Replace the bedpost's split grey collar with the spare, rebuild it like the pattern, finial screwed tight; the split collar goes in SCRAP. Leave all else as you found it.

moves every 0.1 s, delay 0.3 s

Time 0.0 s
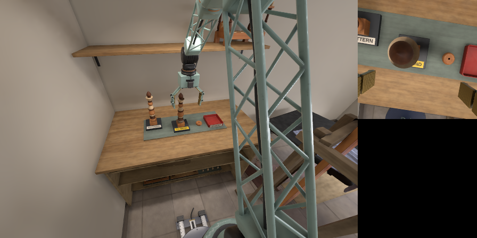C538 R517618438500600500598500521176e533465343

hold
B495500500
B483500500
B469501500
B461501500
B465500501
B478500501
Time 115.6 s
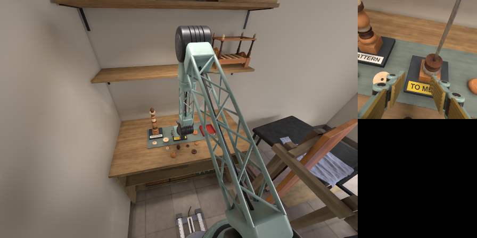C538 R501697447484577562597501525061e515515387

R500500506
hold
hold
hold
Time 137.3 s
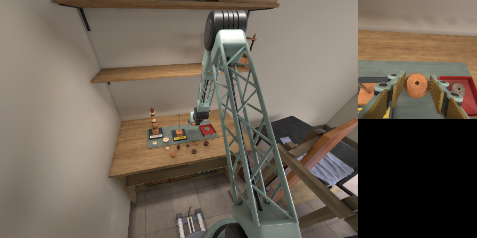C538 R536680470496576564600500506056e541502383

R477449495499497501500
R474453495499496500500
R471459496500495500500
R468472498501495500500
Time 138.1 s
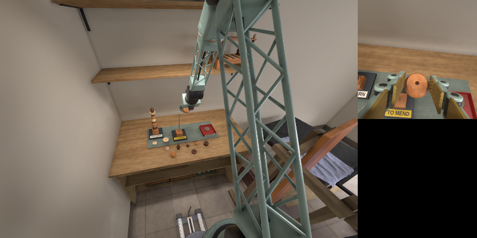C538 R516641466491577563599499515056e533474355

R489510500
R496508500
R499503500
hold
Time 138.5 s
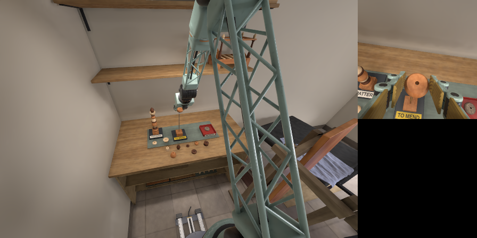C538 R504642466488577563598500520056e527475355

hold
R500505500
R500509500
R500513500
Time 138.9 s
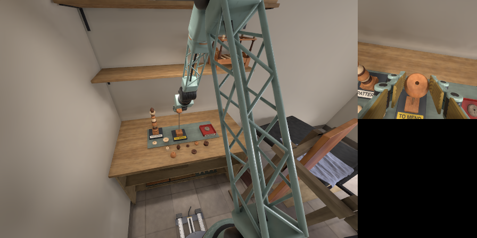C538 R503644466486576563598500521056e527476356

R500515500
R500520500
R500528500
R500536500
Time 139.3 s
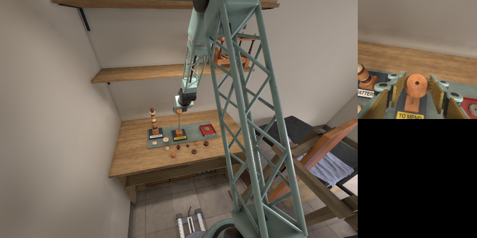C538 R503647466486577563598500521056e526478358

R500542500
R500545500
R500546500
R500546499
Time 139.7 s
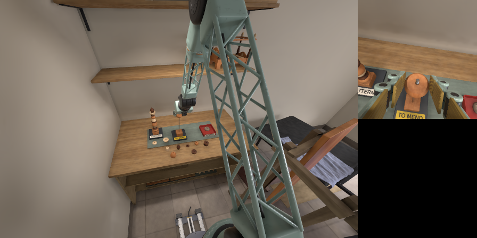C538 R503658466486577563598500521056e525485366

R500546499
R500546499
R500546500
R500541499
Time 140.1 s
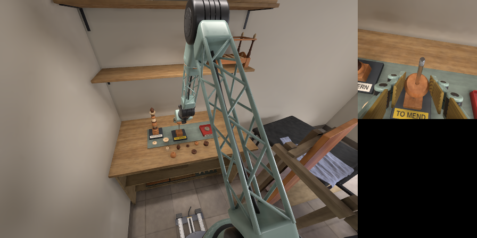C538 R503677466486577563598500521056e522500378

R500535499
R500524499
R500516500500500500516
R500507500
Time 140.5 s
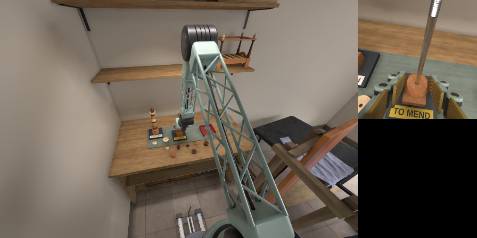C539 R503696466486576563598500521056e520516389

hold
hold
hold
hold
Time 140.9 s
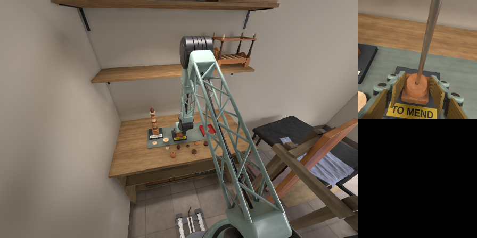C538 R503703466486576563598500521064e519523393

R502499493
R503497485
R506494475
R510493468
R519494467500502500500
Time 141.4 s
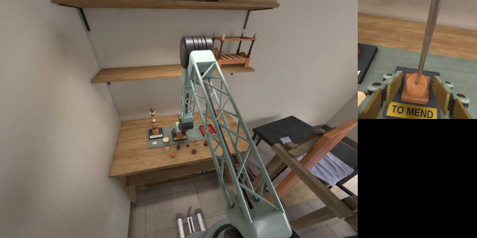C539 R503703465486576563598500521072e519522392

R527496470499503500494
R538500477499505500500
R547502483499506500500
R552504488500507500500
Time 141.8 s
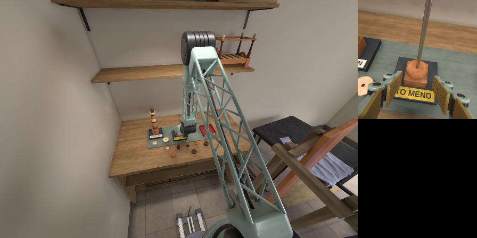C538 R508700453487576564598500520072e521519391

R553504490500508499500
R554504489499508499500
R554503490499508499500
R554504490500509499500
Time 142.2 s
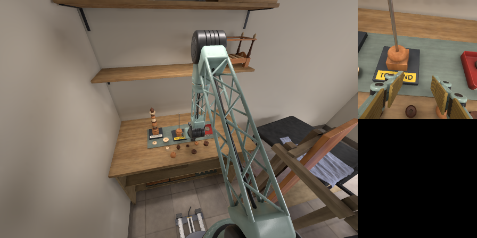C538 R528701444492576564599501511066e536519393

R552506490500509499500
R548510490500508499500
R543514492500507499500
R530519494500506499500
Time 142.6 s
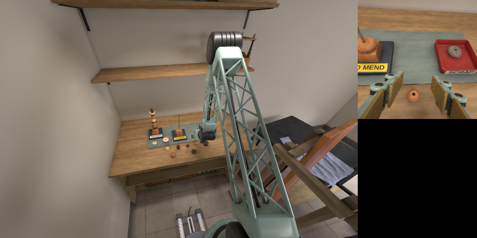C538 R548702440498577564600501502066e549520394

R517521497500504499500
R507520498
R502517500
R500510500
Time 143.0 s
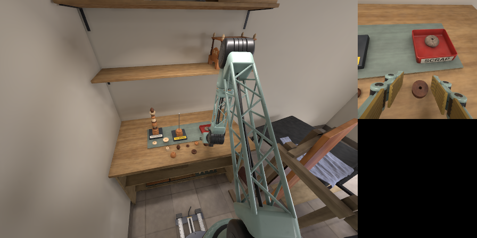C538 R565708437504576564600501492066e563526397

R499504500
hold
hold
R500504502500500500494
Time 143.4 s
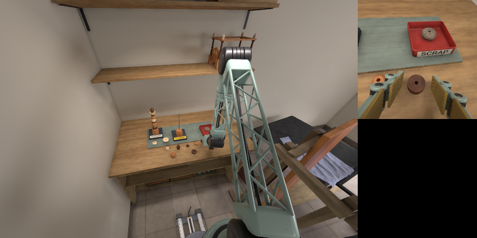C539 R567715436506576564600500491066e564534400

R501508504
R501512506
R501513506
R500512504
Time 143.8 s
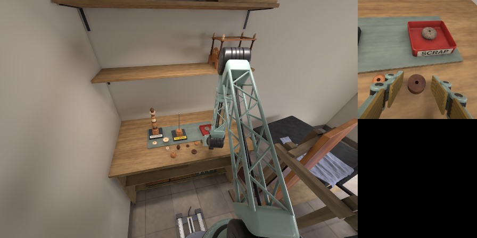C538 R567715437506576564600500491066e564534401

R500510502
R500505500
hold
R500500500
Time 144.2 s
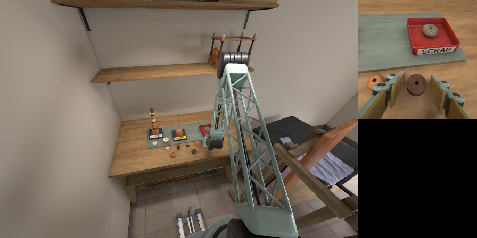C538 R567720439506576564600500491060e564539403

R500500500500500500477
hold
hold
hold
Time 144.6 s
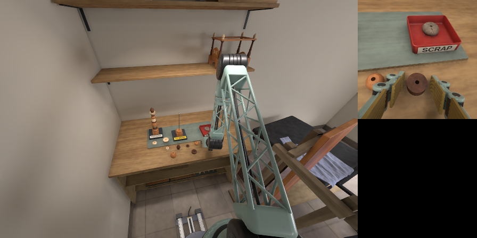C538 R567722439506576564600500491060e564541403

hold
hold
hold
R500500500500500500490
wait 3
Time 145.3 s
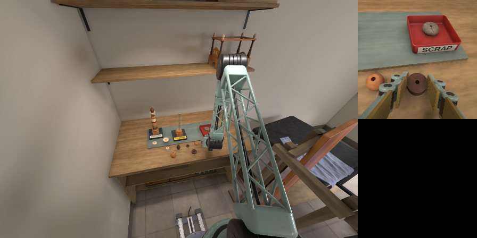C538 R567722439506576564600500491044e564541403

hold
R500492500
R499483500
R496469501
R492460503499499500500
R485453506499498500500
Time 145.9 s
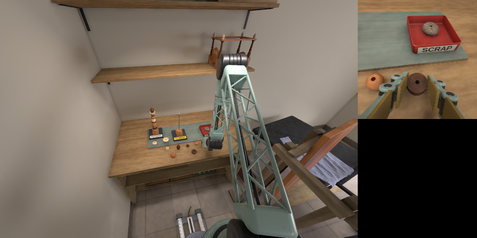C539 R567721439506576565600500491044e564540403

R478451508499497500500
R472452510500496500500
R469453511500495500500
R468454512500494500500
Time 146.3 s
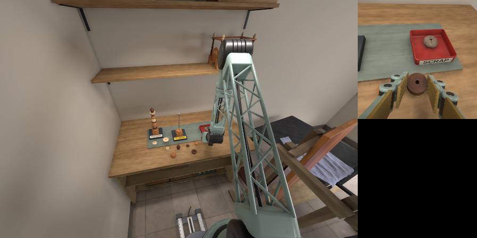C538 R564705440505576564600500492044e560523396

R467454513500494501500
R466455513500495501500
R467455512500495501500
R467455511501495500500
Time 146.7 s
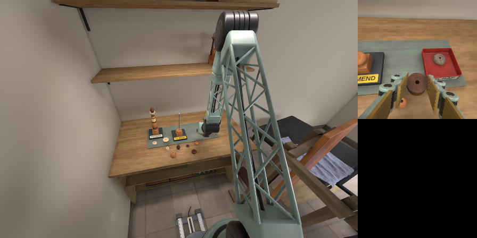C538 R552686444502577564600499498044e550503383

R467455512501495500500
R466456512500494501500
R466456513500494501500
R464458515501495501500
